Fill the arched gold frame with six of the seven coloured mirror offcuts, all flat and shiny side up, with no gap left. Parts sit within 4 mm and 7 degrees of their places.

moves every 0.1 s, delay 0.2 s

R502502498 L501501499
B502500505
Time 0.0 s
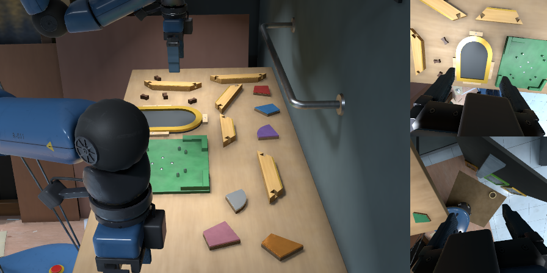C531 R476621351500600500493500400094e413575395 L481622546500600500493500400094e406587535

B508499517
R502503499 B515498534
B522498548
B526498558
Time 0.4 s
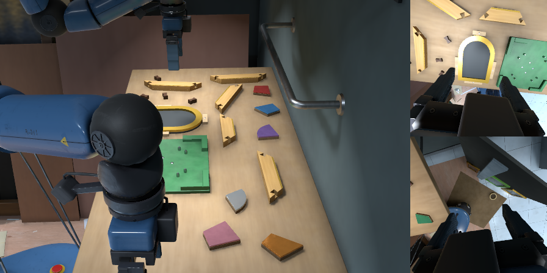C531 R485620357501600500498500400094e420575398 L479621552501600500499500400094e406587537

B529497564
B529497566
B528498562
B523498554
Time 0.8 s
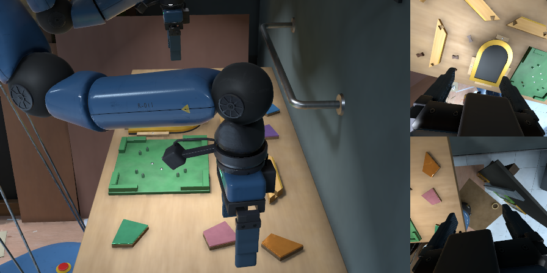C531 R520621383500600500518500402094e447575410 L477622573500600500518500402094e406587544

B518498542
L500501499 B511499527
B505499513
hold
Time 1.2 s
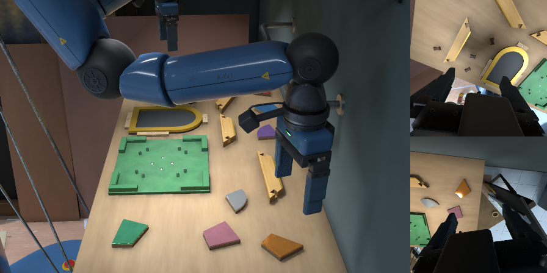C531 R540621405500600499530500405094e463576422 L473622588500600500531500405094e405587550

hold
hold
hold
hold
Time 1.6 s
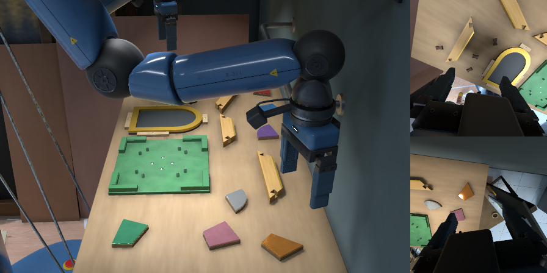C531 R540621405500600500531500405094e463576422 L471622588500600500531500405094e404587549

hold
hold
hold
hold
